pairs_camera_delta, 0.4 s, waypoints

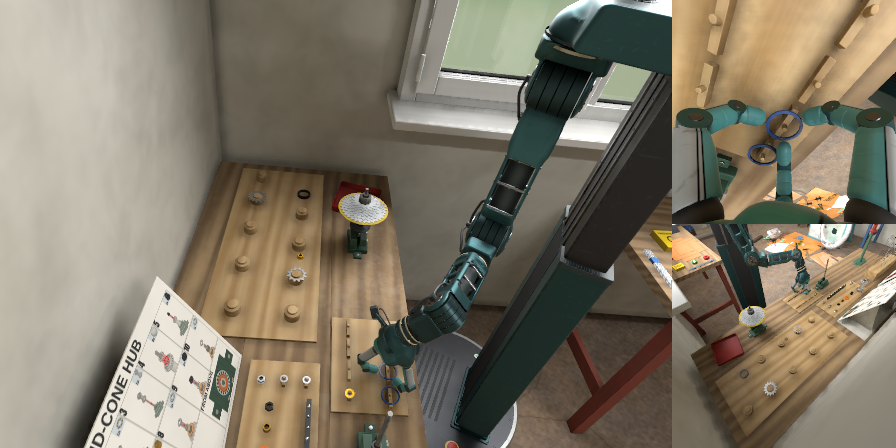R 119 342 994, -11 75 65, 99 8 7, 46, tips 0 -31 136, 27 16 137, -27 16 137. Base. Camera 914, 11 -74 -66

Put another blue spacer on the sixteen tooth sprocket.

position x=+0 y=+0 z=+0 grip=-25 thumb thumb_x=+0 thumb_y=+9 thumb_z=+0 index index_x=-9 index_y=-5 index_z=+0 middle middle_x=+9 middle_y=-5 middle_z=+0 | base forward=+0 left=+0 turn_left=+0.0
